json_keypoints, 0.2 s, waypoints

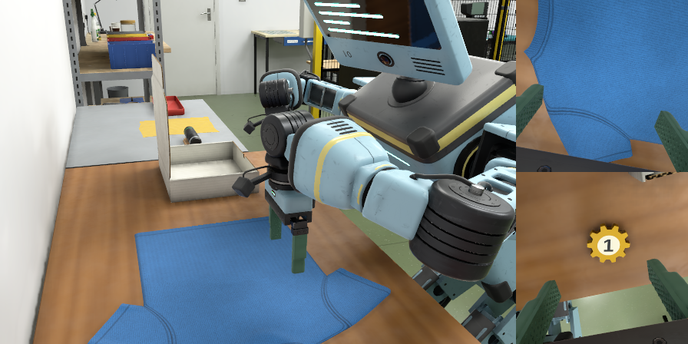R 286 -324 92, -20 0 -98, 0 -100 0, 86. L 463 168 129, 0 0 -100, 0 -100 0, 110. Base. Camera 721 897 561, -26 -90 -35, -96 27 0
{"right": {"points": [311.0, -324.9, 209.6, 286.5, -271.4, 92.4, 286.4, -377.4, 91.9]}, "left": {"points": [462.8, 168.1, 249.3, 463.0, 103.0, 129.3, 462.8, 233.0, 129.3]}, "base": [0.0, 0.0, 0.000]}

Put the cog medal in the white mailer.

{"right": {"points": [309.8, -332.2, 189.2, 283.5, -278.8, 72.3, 283.5, -384.8, 71.9]}, "left": {"points": [463.1, 168.1, 249.2, 463.2, 103.2, 129.2, 463.0, 233.2, 129.2]}}
